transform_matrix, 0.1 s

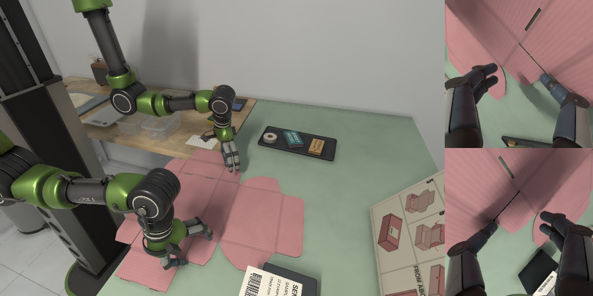R 531 -70 38, 23 44 -87, 38 78 50, 70, tips 0 -45 145, 12 43 147, -12 43 147. L 482 254 38, 35 -35 -87, -60 63 -49, 70, tips 0 44 146, 12 -43 146, -12 -43 146. Base. Camera 762 -322 588, -38 71 -59, 90 44 -4
right matrix: -0.897 0.377 0.230 0.531 0.442 0.780 0.444 -0.070 -0.012 0.500 -0.866 0.038; gripper: 0.070; thumb: 0.000 -0.045 0.145; index: 0.012 0.043 0.147; middle: -0.012 0.043 0.147
left matrix: -0.725 -0.596 0.346 0.482 -0.689 0.634 -0.351 0.254 -0.011 -0.493 -0.870 0.038; gripper: 0.070; thumb: 0.000 0.044 0.146; index: 0.012 -0.043 0.146; middle: -0.012 -0.043 0.146
base: 0.000 0.000 0.000

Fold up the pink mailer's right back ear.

right matrix: -0.873 0.420 0.248 0.512 0.488 0.755 0.438 -0.097 -0.003 0.503 -0.864 0.033; gripper: 0.079; thumb: 0.000 -0.053 0.145
left matrix: -0.757 -0.565 0.329 0.480 -0.653 0.657 -0.375 0.228 -0.005 -0.499 -0.867 0.033; gripper: 0.076; thumb: 0.000 0.050 0.146; index: 0.012 -0.043 0.147; middle: -0.012 -0.043 0.147
